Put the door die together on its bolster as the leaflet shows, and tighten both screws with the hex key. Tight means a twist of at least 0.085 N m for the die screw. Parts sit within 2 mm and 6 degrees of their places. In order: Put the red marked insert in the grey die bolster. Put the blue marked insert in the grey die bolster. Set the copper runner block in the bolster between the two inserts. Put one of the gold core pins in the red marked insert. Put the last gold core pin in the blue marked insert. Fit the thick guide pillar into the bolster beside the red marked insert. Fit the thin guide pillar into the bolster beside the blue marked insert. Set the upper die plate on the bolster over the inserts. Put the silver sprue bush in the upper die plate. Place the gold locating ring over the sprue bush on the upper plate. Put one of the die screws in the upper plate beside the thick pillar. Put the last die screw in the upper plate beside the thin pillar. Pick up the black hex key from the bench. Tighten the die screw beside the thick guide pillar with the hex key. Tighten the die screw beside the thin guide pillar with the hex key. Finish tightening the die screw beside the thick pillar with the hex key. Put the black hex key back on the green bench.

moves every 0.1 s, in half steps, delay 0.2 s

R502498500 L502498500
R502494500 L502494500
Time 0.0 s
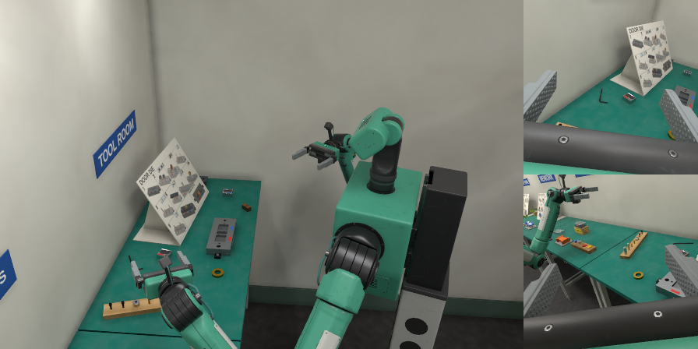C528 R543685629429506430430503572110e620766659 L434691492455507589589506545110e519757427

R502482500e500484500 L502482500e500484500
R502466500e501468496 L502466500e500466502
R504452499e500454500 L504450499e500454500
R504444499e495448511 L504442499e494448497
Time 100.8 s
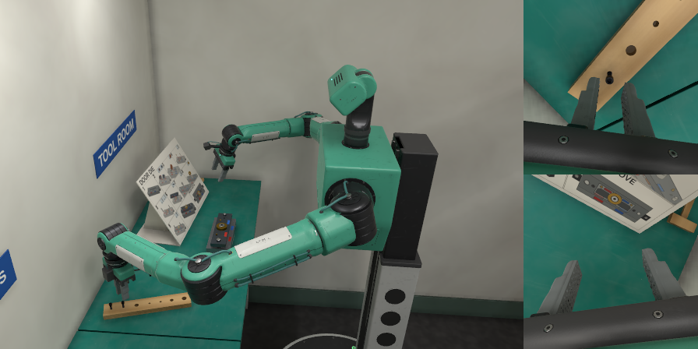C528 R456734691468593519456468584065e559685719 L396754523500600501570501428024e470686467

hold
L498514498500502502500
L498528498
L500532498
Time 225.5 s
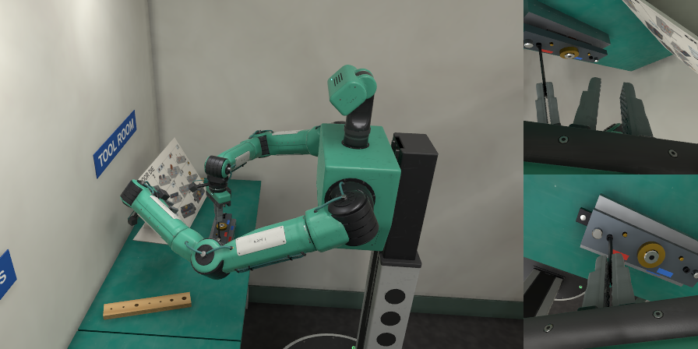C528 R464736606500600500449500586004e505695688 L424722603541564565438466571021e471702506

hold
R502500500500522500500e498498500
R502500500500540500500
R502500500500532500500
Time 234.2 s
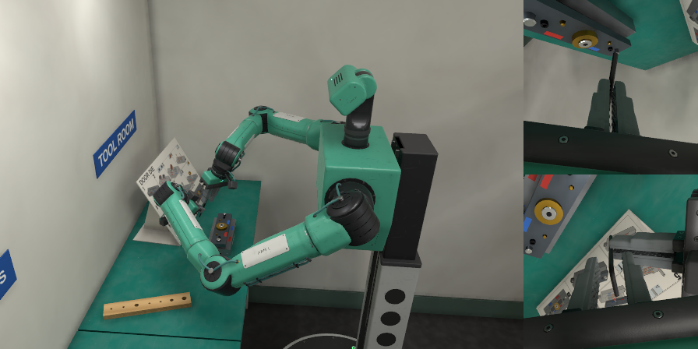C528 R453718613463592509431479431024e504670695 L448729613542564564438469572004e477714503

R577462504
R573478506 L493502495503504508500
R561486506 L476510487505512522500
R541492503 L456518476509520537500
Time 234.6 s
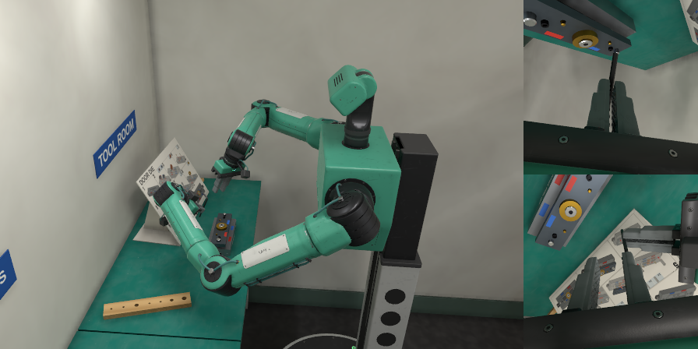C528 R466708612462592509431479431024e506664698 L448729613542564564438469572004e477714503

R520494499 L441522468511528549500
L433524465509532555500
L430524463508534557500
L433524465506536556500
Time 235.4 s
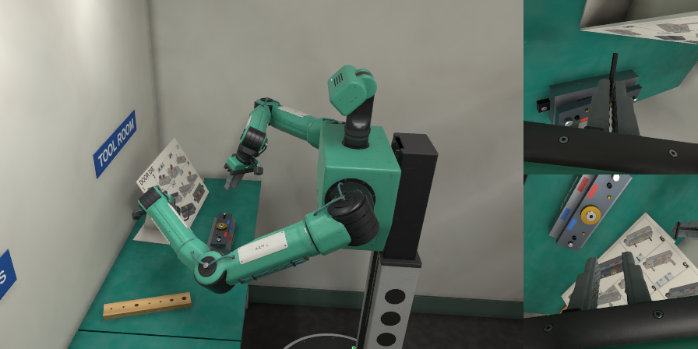C528 R474706613463592510431479431024e508663699 L425738602521578559500440580004e473707499

L430524463495540553500
L431522465495542553500
L432522463493542553500
L432524463489542552500
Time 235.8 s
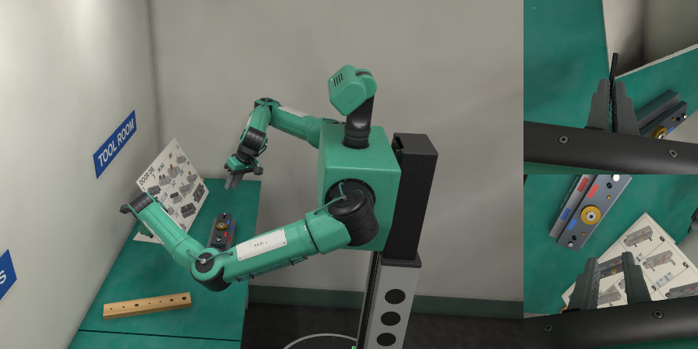C528 R474706613463592510431479431024e508663699 L410743595505584554545449574004e472704498

L432528463487542550500
L435538466486542548500
L441552470488538544500
L458558475490526532500
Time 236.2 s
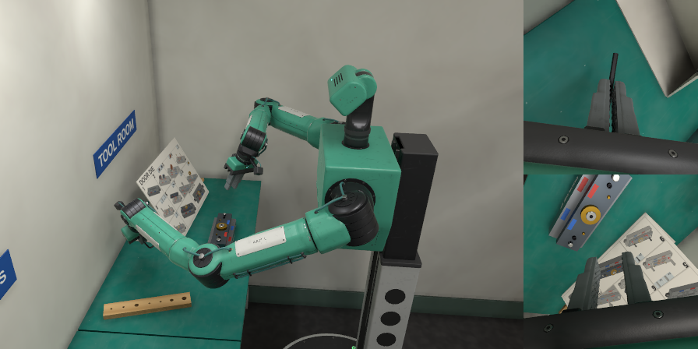C528 R474706613463592510431479431024e508663699 L397748589492586550576473560004e470701498

L480558487494512515500
L497542496
L504518499500500502500
hold
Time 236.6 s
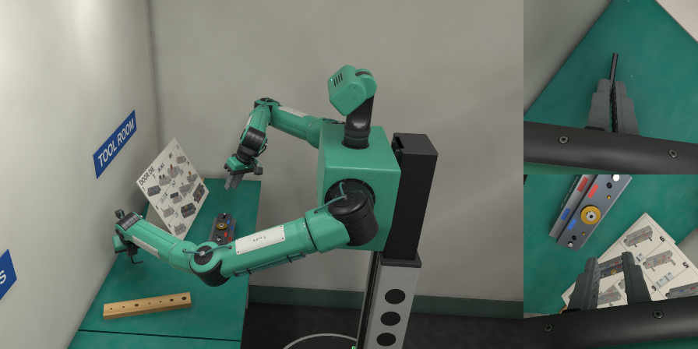C528 R474706613463592510431479431024e508663699 L386761583480587546591500541004e471702501

hold
hold
hold
L500506498
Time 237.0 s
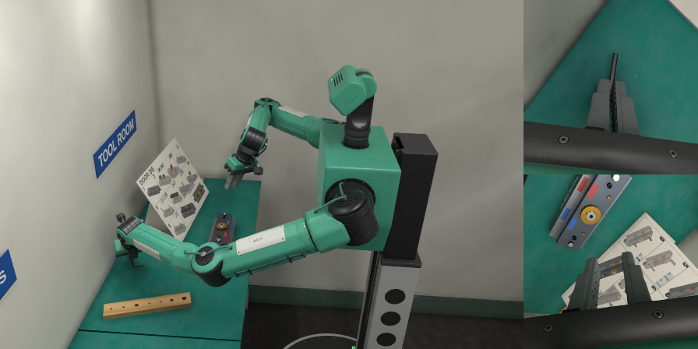C528 R474706613463592510431479431024e508663699 L386763583479586546591501541004e472703502

L500514498500502500500
L500516500
L502512500500500500500
L504506497
L504502497
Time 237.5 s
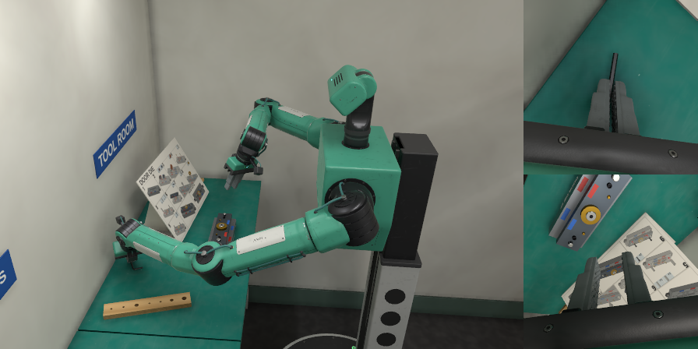C528 R474706613463592510431479431024e508663699 L386766583479586546592501540004e472704504

hold
L502500498
hold
hold
L502500498500500500516
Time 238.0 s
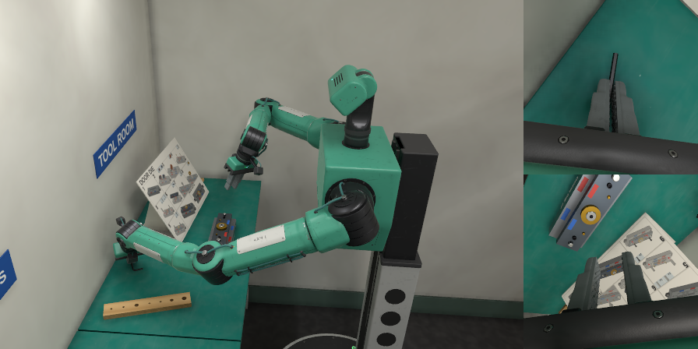C528 R474706613463592510431479431024e508663699 L386767583479586546591501540004e472704505

hold
hold
hold
R502498498500500500540 L504494497
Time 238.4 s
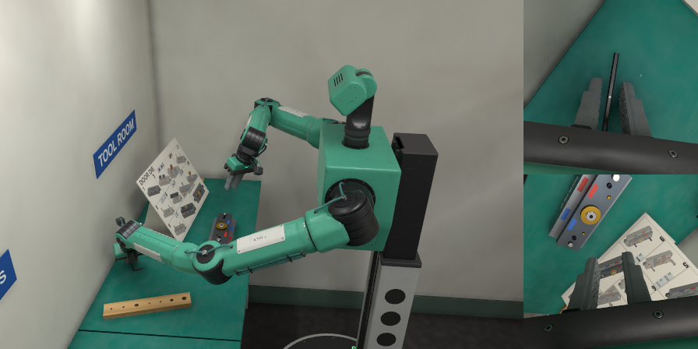C528 R474706613463592510431479431024e508663699 L385767583479587546591500540020e472704505

R502498498500500500540 L504478497
R502498498500500500540 L504458497
L511440492493498505500e493486475
L520432485485496508540
L527426478479496511540
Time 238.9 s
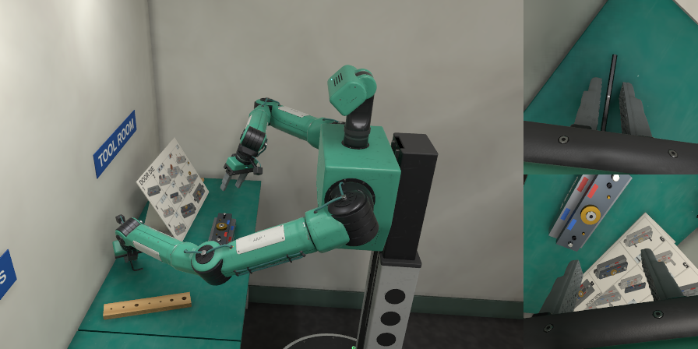C528 R474706613463592509431479431070e508663699 L386764583479587546591500540020e471703503

L531424476476494513540
L533428477476494515527
L532438480478494513500
L524448481481496509500
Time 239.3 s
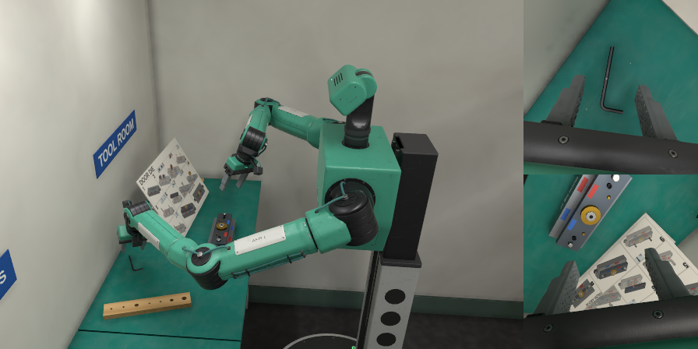C528 R474706613463592509431479431070e508663700 L390749580471590533590513543061e469698493

L518462485485498506500
L511478490
hold
L502498498500498500500
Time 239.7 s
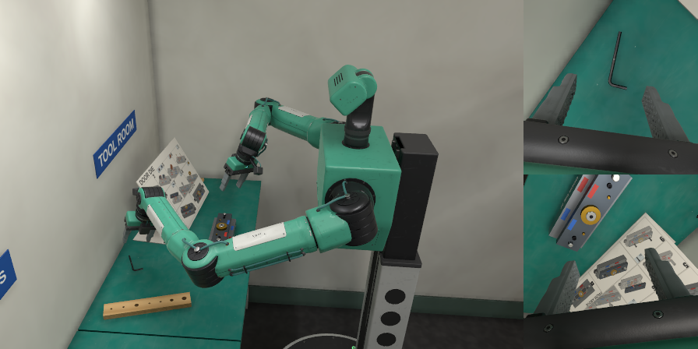C528 R474706613463592509431479431070e508663700 L395738576463591519587526543070e467691488

L502498500
hold
hold
hold
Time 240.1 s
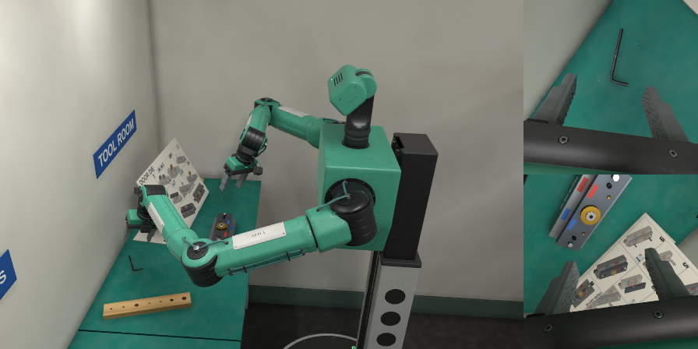C528 R474706613463592509431479431070e508663699 L396738576463591518586527543070e467691488

R504498497
R503498495
hold
hold
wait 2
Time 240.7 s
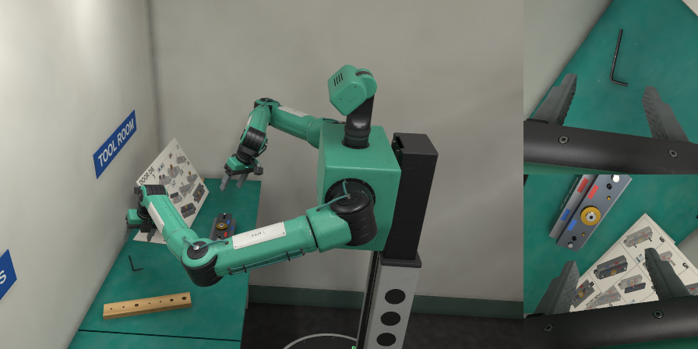C528 R474706613463592509431479431070e508663699 L396738576463591518586527543070e467691488

hold
hold
hold
hold
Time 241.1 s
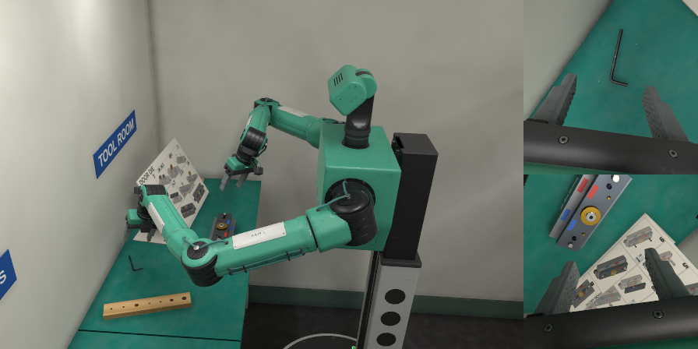C528 R474706613463592509431479431070e508663699 L396738576463591518586527543070e467691488

hold
hold
hold
hold
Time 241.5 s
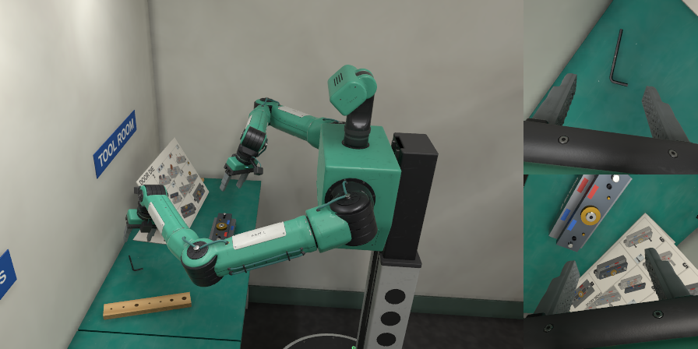C528 R474706613463592509431479431070e508663699 L396738576463591518586527543070e467691488

done
